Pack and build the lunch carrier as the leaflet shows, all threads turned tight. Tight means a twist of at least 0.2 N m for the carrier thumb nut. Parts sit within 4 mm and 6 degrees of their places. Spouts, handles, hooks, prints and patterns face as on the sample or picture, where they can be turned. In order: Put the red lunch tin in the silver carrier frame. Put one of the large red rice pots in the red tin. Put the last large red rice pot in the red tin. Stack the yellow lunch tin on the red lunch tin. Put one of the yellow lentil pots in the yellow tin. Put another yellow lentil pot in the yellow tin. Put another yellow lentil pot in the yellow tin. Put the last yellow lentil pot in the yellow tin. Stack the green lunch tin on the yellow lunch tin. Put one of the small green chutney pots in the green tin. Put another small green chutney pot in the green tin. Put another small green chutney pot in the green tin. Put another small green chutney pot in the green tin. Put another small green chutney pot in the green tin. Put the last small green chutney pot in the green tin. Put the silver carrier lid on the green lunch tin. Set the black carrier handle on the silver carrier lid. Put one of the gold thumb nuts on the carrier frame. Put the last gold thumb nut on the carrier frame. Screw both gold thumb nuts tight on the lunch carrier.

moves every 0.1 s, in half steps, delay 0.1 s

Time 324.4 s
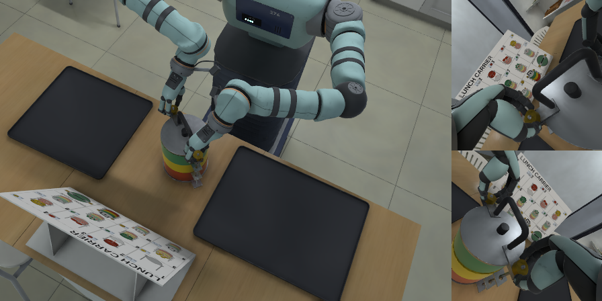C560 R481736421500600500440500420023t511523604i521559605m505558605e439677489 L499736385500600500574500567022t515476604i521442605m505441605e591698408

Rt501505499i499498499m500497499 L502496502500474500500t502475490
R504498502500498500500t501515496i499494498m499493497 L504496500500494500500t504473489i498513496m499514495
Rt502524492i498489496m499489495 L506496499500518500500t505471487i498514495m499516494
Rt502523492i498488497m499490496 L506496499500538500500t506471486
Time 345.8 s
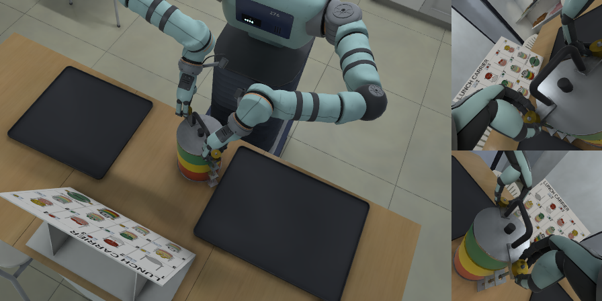C560 R490737421500600500458500409017t509525604i521556605m505554605e440678486 L510736386500600500587500550022t514478605i521445606m506442605e604699407

R504496498500544500500
R504496498500538502500t511532485 Li499511497
R504496498500528502500t508520493i499490497m499491496 Lt504477491i498512496m500514495
R502496500500518500500t503503500i500498500m499498500 Lt505474489i498514496m500515494
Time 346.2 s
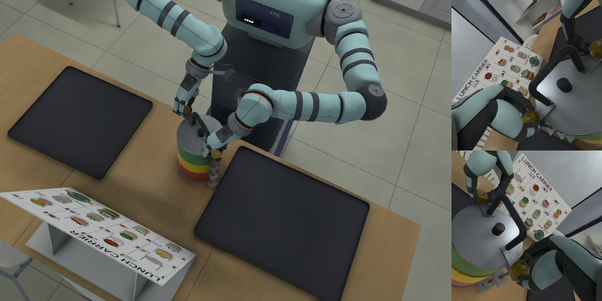C560 R490737421500600500431500428016t506525604i520555605m506554605e447675480 L510736386500600500587500550018t514475604i520446605m505443605e604699407

R502496500500510500500t502499500i501501500m499501500e501510492 Lt503483495i498508498m500510497
R502496502t502498500i500502500m500502500e498508496 Lt500497499i500501499m499502499
Rt502499500i500503500 L502496502t499501500i500499500m499499500
Rt502498500i500503500m500502500 Lt499501500i500498500m500498500
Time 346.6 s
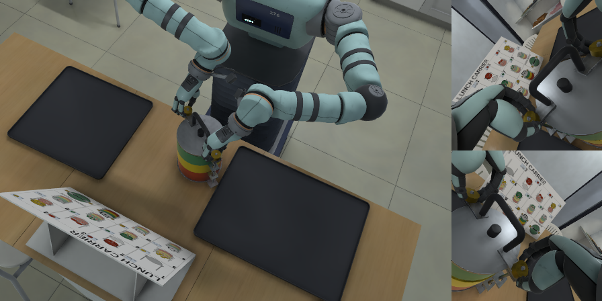C560 R490737421500600500425500434021t505522604i521556605m506555605e449675479 L510736386500600500587500549019t515476604i521446605m505443605e604699407

R500498502t502497500i500503500m500503500 Lt500502500i500498500m500498500
Ri500501500
Rt502498500
R502496502500494500500t503499500 L502496502500494500500i499500500
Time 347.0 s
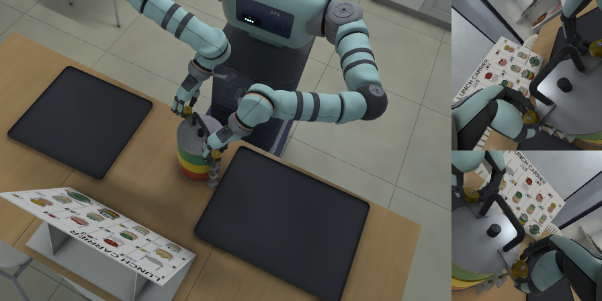C560 R490737421500600500425500434026t508520604i521559605m506558605e449675479 L511736386500600500587500550024t514478604i521443605m505440605e604699407

R502496504500482500500t504500501 L500496500500480500500m500501500
R502496504498468500500i499500500m499500500 L500496500500462500500
R502496504498454500500 L500496502500442500500
R500496504500448500500t502504500i500496500m499495500 L498496502498436500500t498497500m501504500
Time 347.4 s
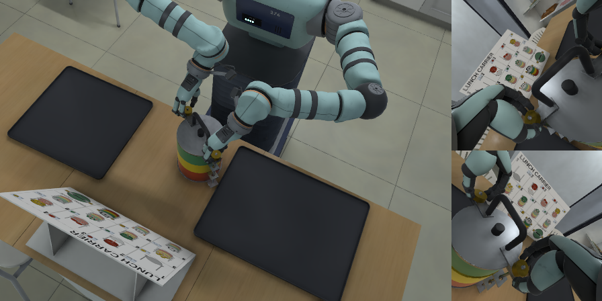C560 R490736421500600500434500424027t511519604i520559605m506559605e446676481 L511736386500600500578500562024t514478604i520443605m505441605e603697407

R498496504500456500500t501506500m500495500 L498496502498446500500m501505500
R500496502500470498500t501506500i500501500m500495500 L500494502500462502500t498499500m500505500
R502498502500486500500t501504499i499498499m500499499 L502496502500482502500t500497500i500502500m500502499
R504498502500496500500t502516495i498491498m500493497 L504496502500502500500t503484495i499508498m499508496
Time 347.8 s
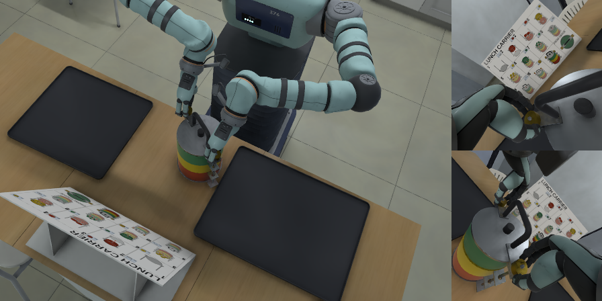C560 R490736421500600500462500408022t513522605i521558606m505555606e440678487 L510736386500600500548500588023t512478604i520443605m506443606e597692408

Rt502523491i498487496m500490495 L504496502500526500500t504472489i498513496m499513494
Rt502521492 L504496500500542500500t505469486i498515495m499516493
L504496498500548500500t504469486i498516495m499517493
Ri499488497 L504496498500550500500t502470487
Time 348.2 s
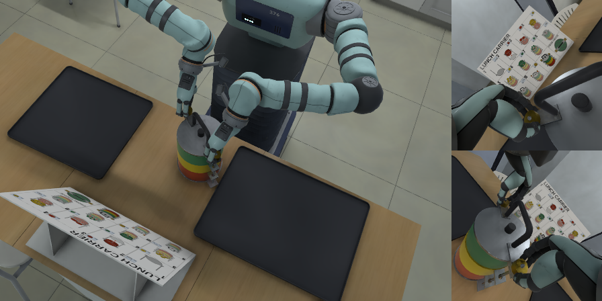C560 R490736421500600500463500407018t512525604i520557605m505555605e439679487 L510736386500600500561500579018t515475604i520445605m505444605e600694408

L504496498500550500500
L504496498500550500500t498471486i497515494m501515493
L502496498500546500500
L502496500500540502500t493472487i497516494
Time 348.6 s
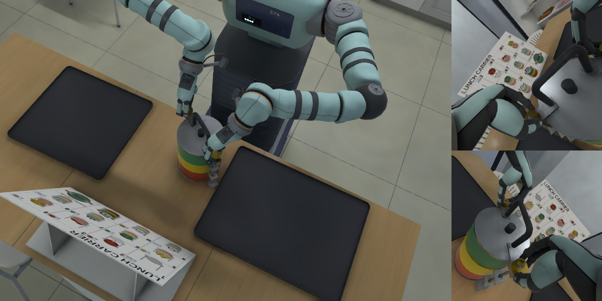C560 R490736421500600500463500407018t513525604i521557605m505554605e439679487 L511736385501600500586500552015t521473604i521445605m503446605e604699407

L500496502500532502500
Rt502522492m499490496 L500496504500522500500t493484494i498511497m501508497
Rt503525490i498487496m499489495 Lt497497500i500502500m500501500
Rt503528488i498485495m499488495 Lt498501500i500499500m500498500
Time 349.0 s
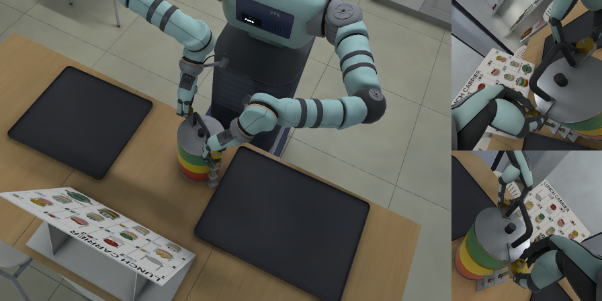C560 R490736421500600500463500407018t512524604i520557605m505554605e439679487 L511736384500600499595501531014t525472603i520444605m504447604e605702407

Rt504529486m500488494 L502496504t498502500m500497500
Rt504531486i497482494m500486494 L502496502500502500500t498502500i500498500m500497500
Lt498503500i500498500m500497500
Rt504529487i497483494 Lt498503500i500497500
